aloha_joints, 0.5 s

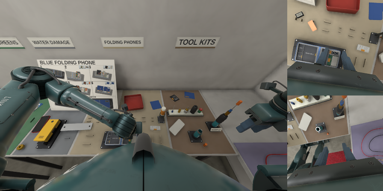R joints 106 102 -97 137 -86 98 35, 262 -378 1028, 1 1 -100, 1 -100 -1, 45. L joints 86 22 -117 130 48 -81 117, 330 62 878, 37 0 -93, 0 -100 0, 43. Torso joints 430. Base. Head 0 46. Camera 109 0 1360, 70 0 -72, 0 -100 0
[1.493, 0.387, -2.034, 2.260, 0.835, -1.409, 2.044, 0.39, 1.848, 1.773, -1.691, 2.389, -1.495, 1.708, 0.613, 0.41, 0.430, 0.000, 0.000, 0.000, -0.001, 0.803]

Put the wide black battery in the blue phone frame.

[1.726, 0.845, -2.030, 2.386, 1.125, -1.271, 1.628, 0.39, 1.718, 1.363, -1.783, 2.112, -1.580, 1.487, 0.577, 0.53, 0.431, 0.000, 0.000, 0.000, 0.001, 0.801]
